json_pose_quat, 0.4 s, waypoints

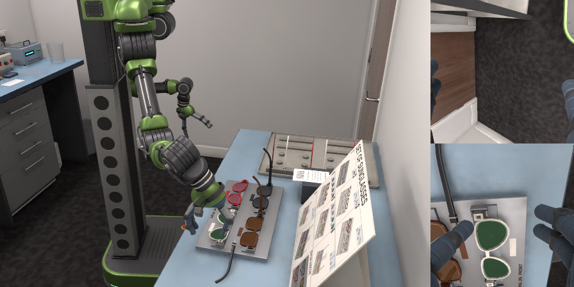R 374 -768 968, -2 4 -100, -99 17 2, 64, tips 0 -40 146, 12 42 147, -12 41 147. L 234 192 821, 51 -16 -84, -82 20 -53, 126, tips 0 75 145, 12 -74 147, -12 -74 147. Base. Camera 461 -1624 1652, -7 89 -44, 100 7 -2
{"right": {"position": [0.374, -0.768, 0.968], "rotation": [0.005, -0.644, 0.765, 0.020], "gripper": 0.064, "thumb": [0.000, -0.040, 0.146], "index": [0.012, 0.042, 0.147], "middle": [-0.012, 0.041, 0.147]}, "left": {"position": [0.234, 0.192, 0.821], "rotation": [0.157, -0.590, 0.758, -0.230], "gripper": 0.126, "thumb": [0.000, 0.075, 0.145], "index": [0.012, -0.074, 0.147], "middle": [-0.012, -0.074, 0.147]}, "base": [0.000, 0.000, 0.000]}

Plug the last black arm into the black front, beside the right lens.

{"right": {"position": [0.384, -0.781, 0.967], "rotation": [0.041, -0.645, 0.763, 0.008], "gripper": 0.029, "thumb": [0.000, -0.021, 0.146], "index": [0.012, 0.023, 0.147], "middle": [-0.012, 0.022, 0.147]}, "left": {"rotation": [0.158, -0.589, 0.758, -0.231]}}
